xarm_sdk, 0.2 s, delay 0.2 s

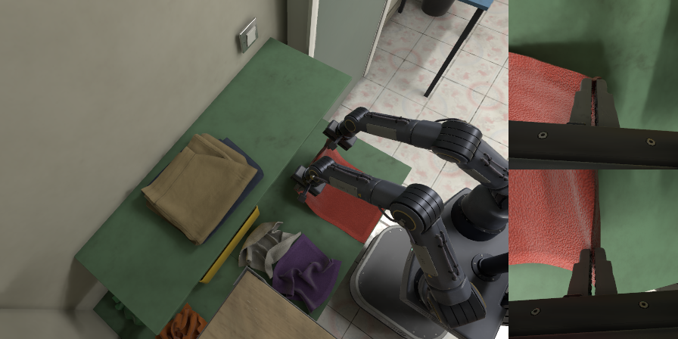R 622 -102 896, 31 11 -95, 95 0 31, 4. L 621 112 898, 30 11 -95, 95 0 31, 4. Base. Camera 410 489 2070, 31 -27 -91, -80 -59 -10
right.set_servo_cartesian([621.9, -101.7, 895.9, 161.9, -5.8, 92.0])
right.set_gripper_position(28)
left.set_servo_cartesian([621.0, 112.4, 897.7, 162.1, -5.8, 92.2])
left.set_gripper_position(28)
base.move(0.0, 0.0, 0.0)

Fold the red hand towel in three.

right.set_servo_cartesian([632.3, -101.5, 890.9, 160.8, -5.6, 92.1])
right.set_gripper_position(2)
left.set_servo_cartesian([632.3, 112.5, 892.2, 160.9, -5.9, 92.2])
left.set_gripper_position(2)
